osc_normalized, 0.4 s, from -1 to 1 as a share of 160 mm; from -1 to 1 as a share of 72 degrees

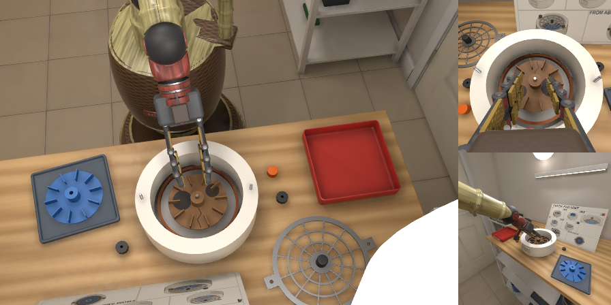R 548 274 119, 60 32 -73, 47 -88 -1, 42. Camera 942 459 1025, -45 -12 -88, -25 97 0

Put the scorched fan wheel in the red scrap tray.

[0.003, -0.006, -0.020, 0.001, -0.003, 0.000, 0.36]
